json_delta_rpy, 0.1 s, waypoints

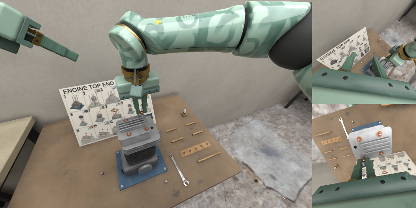R 459 50 298, 2 0 -100, -35 94 -1, 12. L 493 234 466, 58 -39 -71, -56 -83 0, 51. Base. Head 0 41. Camera 182 0 566, 75 0 -66, 0 -100 0

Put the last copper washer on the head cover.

{"right": {"position": {"x": -0.4, "y": 0.3, "z": -4.5}, "rotation": {"roll": 0.1, "pitch": 0.1, "yaw": -0.4}, "grip": 0.00}, "left": {"position": {"x": 0.1, "y": 0.3, "z": -0.8}}, "base": {"forward": 0.0, "left": 0.1, "turn_left": 0.0}, "head": {"pan": -0.3, "tilt": 0.0}}
